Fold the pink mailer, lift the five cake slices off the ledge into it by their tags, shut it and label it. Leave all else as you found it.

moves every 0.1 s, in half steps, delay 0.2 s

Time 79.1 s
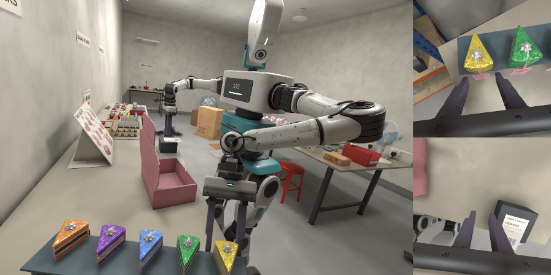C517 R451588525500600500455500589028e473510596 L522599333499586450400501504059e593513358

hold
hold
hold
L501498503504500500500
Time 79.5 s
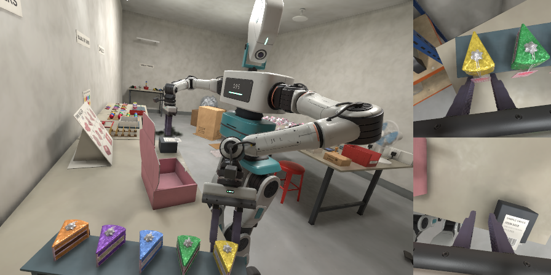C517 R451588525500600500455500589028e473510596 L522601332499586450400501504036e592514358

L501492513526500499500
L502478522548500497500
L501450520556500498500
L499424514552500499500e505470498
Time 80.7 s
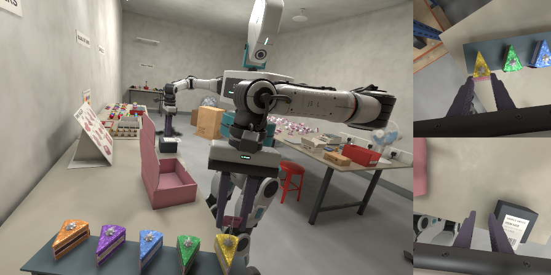C517 R451588525500600500455500589028e473510596 L522571331500600493400500504036e593505358

L503502608499522502500
L468502610500524500500
L440500610501526498500e441490492
L427498609500528500500e426484492
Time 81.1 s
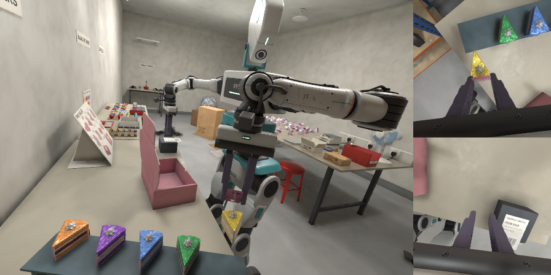C517 R451588525500600500455500589028e473510596 L524569351498600491402499517036e601505359

L425498610499530502500e411488497
L425498608500530500500e407490502
L424496608500528500500e397488511
L424496608499528502500e393488521
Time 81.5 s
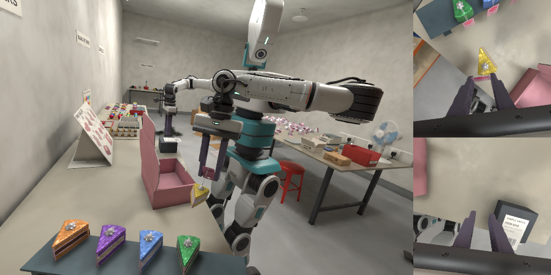C517 R451588525500600500455500589028e473510596 L508568375496599490408500538036e585503358

L425500608499528502500
L427504609501528503500
L430512608501530503500
L436520610499534502500
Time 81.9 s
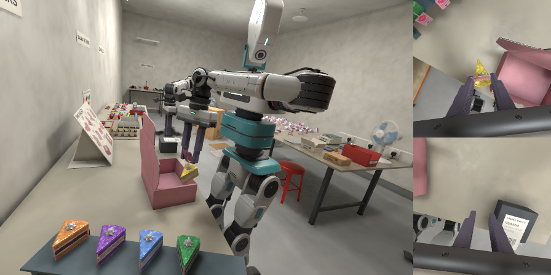C517 R451588525500600500455500589028e473510596 L492568399494599490418501557036e561500362

L441526612499536502500e408506559
L445532614499536502500e414506565
L445536614499534504500
L446538612499534504500
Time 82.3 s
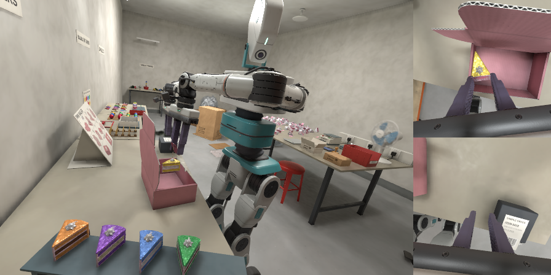C517 R451588525500600500455500589028e473510596 L478573424491599492435501576036e539502374

L453532598499526502500
L462526582499516502500
L467522567
L472518556e471506551
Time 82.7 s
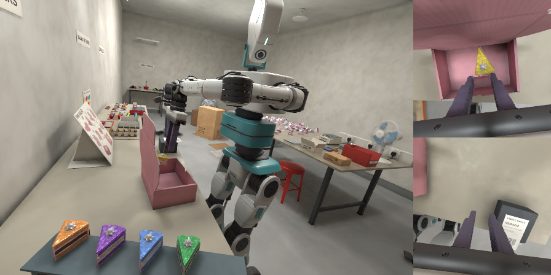C517 R451588525500600500455500589028e473510596 L467580447489599492453502588036e522506391

L483512532
L494502510
L500500500502500501500
hold
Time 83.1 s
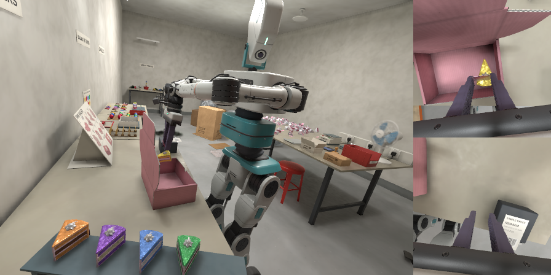C517 R451588525500600500455500589028e473510596 L462584457488599492455502589036e516508403

hold
hold
hold
hold
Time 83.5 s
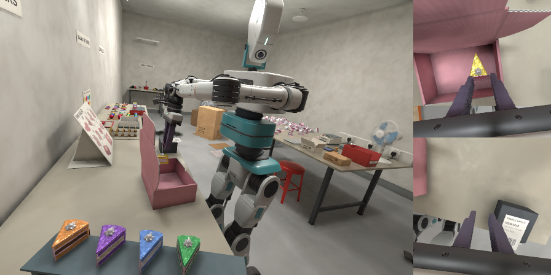C517 R451588525500600500455500589028e473510596 L462584456488599493455501589036e516508402

hold
hold
hold
hold
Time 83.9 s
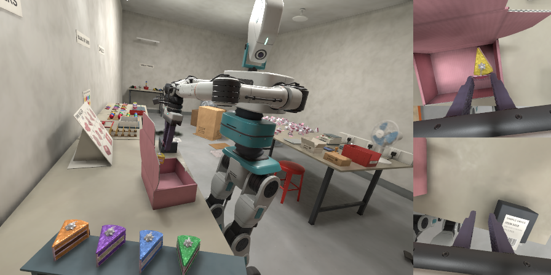C517 R451588525500600500455500589028e473510596 L462584456488599493455501589036e516508402

hold
hold
L487532495
L476564491502500501500
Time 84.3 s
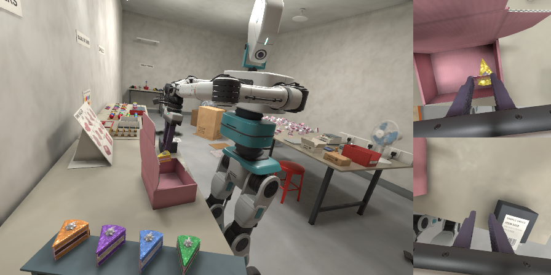C517 R451588525500600500455500589028e473510596 L462584456488599493455501589036e516508402

L476576491
L481568493
L490560498501500503500
L496554499
